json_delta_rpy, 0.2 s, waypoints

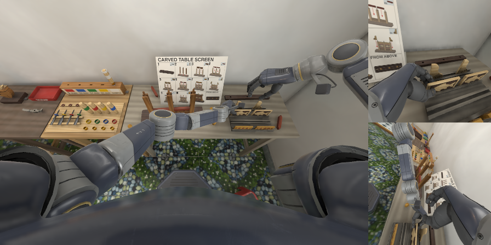R 444 -309 307, 3 9 -100, 37 92 9, 30, tips 15 24 124, 24 70 126, 6 69 126, -10 40 66, -21 39 60. L 525 -323 58, -1 -67 -74, -100 1 1, 8, tips 15 -35 125, 24 -59 125, 6 -58 126, -10 -40 66, -21 -39 60. Base. Head 0 62. Camera 98 -3 714, 47 0 -88, 0 -100 0

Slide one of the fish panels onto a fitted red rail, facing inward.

{"right": {"position": {"x": 0.1, "y": 0.2, "z": 0.0}, "thumb": {"thumb_x": 0.1, "thumb_y": -0.6, "thumb_z": 0.0}, "middle": {"middle_x": 0.0, "middle_y": -0.2, "middle_z": 0.0}, "ring": {"ring_x": -0.1, "ring_y": 0.0, "ring_z": -0.1}, "little": {"little_x": 0.2, "little_y": 0.1, "little_z": -0.5}}, "left": {"position": {"x": 0.5, "y": -0.6, "z": -4.1}, "rotation": {"roll": 0.0, "pitch": 0.0, "yaw": 0.1}, "grip": 0.00, "thumb": {"thumb_x": 0.0, "thumb_y": -5.0, "thumb_z": 0.0}, "index": {"index_x": 0.0, "index_y": 5.0, "index_z": 0.0}, "middle": {"middle_x": 0.0, "middle_y": 6.0, "middle_z": 0.0}, "ring": {"ring_x": 0.0, "ring_y": 0.4, "ring_z": -0.1}, "little": {"little_x": 0.3, "little_y": 0.0, "little_z": 0.3}}, "base": {"forward": -0.1, "left": -0.1, "turn_left": 0.0}}
